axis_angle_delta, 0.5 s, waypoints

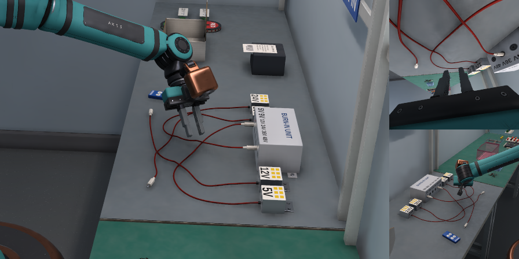R 548 342 889, 54 -47 -70, 67 75 1, 23. Camera 1135 -1001 1684, -35 81 -48, 91 42 3

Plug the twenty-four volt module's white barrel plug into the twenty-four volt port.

position: -3.5 -10.6 -0.8; rotation: -0.02 0.00 -1.00 41.7
